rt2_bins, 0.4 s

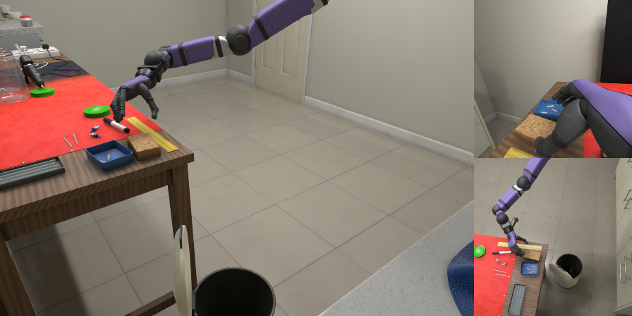R 664 -98 849, 15 74 -66, 97 2 25, 78, tips 15 1 121, 21 94 122, 4 95 123, -12 95 120, -28 94 102. Camera 958 783 1187, -51 -72 -47, -81 58 0

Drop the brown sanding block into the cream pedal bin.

0 130 144 98 129 132 128 57 128 128 128 128 127 128 128 127 128 128 128 128 128 128 128
